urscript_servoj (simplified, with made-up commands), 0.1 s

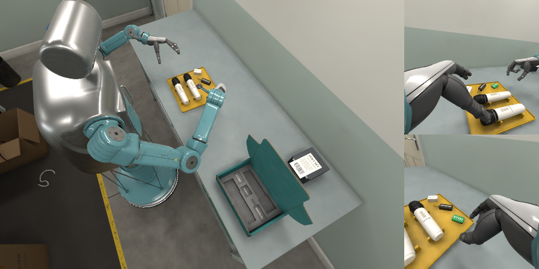R joints 49 16 -39 91 50 -67 32, 546 2 102, -19 49 -85, 93 36 0, 29, tips 15 17 125, 15 77 126, 6 44 74. L joints -14 44 27 125 87 -53 20, 418 295 165, 16 -75 -64, -98 -7 -16, 96, tips 15 12 123, 21 -106 124, 4 -106 125. Torso joints 283. Base. Camera 244 -614 939, 16 44 -88, 91 -40 -3
right: servoj([0.8595, 0.2810, -0.6877, 1.5943, 0.8732, -1.1728, 0.5550])
right: rq_move(179)
right: set_thumb([0.015, 0.017, 0.125])
right: set_index([0.015, 0.077, 0.126])
right: set_middle([0.006, 0.044, 0.074])
left: servoj([-0.2393, 0.7717, 0.4728, 2.1858, 1.5173, -0.9304, 0.3575])
left: rq_move(0)
left: set_thumb([0.015, 0.012, 0.123])
left: set_index([0.021, -0.106, 0.124])
left: set_middle([0.004, -0.106, 0.125])
set_torso([0.283])
set_base([0.000, 0.000, 0.0000])

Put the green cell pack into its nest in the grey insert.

right: servoj([0.9339, 0.1449, -0.7262, 1.3918, 0.8601, -1.1112, 0.5005])
right: rq_move(178)
right: set_thumb([0.015, 0.016, 0.125])
right: set_index([0.014, 0.077, 0.125])
right: set_middle([0.006, 0.043, 0.074])
left: servoj([-0.2393, 0.7714, 0.4730, 2.1853, 1.5185, -0.9307, 0.3568])
